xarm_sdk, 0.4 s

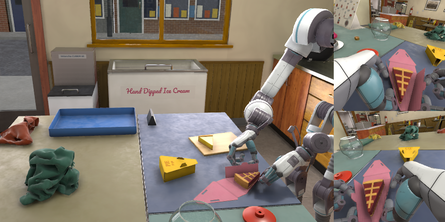R 720 88 32, 23 57 -79, 93 -35 1, 20, tips 24 30 133, 25 87 135, 9 54 93. L 714 187 33, 28 -55 -79, -90 -44 -1, 20, tips 24 -30 133, 26 -87 136, 9 -54 93. Base. Camera 1598 901 722, -48 -80 -36, -86 50 3
right.set_servo_cartesian([720.0, 87.6, 32.1, 179.3, -38.1, 69.6])
right.set_gripper_position(145)
right.move_thumb(24.0, 30.0, 132.6)
right.move_index(25.3, 87.0, 135.4)
right.move_middle(8.6, 54.4, 92.8)
left.set_servo_cartesian([714.0, 187.4, 32.9, -179.4, -38.2, -64.3])
left.set_gripper_position(146)
left.move_thumb(24.2, -29.5, 133.2)
left.move_index(25.6, -86.6, 135.6)
left.move_middle(8.6, -54.1, 92.8)
base.move(0.0, 0.0, 0.0)

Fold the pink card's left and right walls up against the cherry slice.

right.set_servo_cartesian([723.1, 96.0, 34.2, 179.3, -38.1, 69.6])
right.set_gripper_position(146)
right.move_thumb(24.1, 29.9, 133.5)
right.move_index(25.3, 86.5, 135.7)
right.move_middle(8.4, 54.5, 93.0)
left.set_servo_cartesian([716.9, 180.2, 34.6, -179.4, -38.2, -64.2])
left.set_gripper_position(147)
left.move_thumb(24.9, -29.7, 134.2)
left.move_index(25.6, -86.6, 135.5)
left.move_middle(8.6, -54.2, 92.2)
base.move(-0.1, 0.0, 0.0)
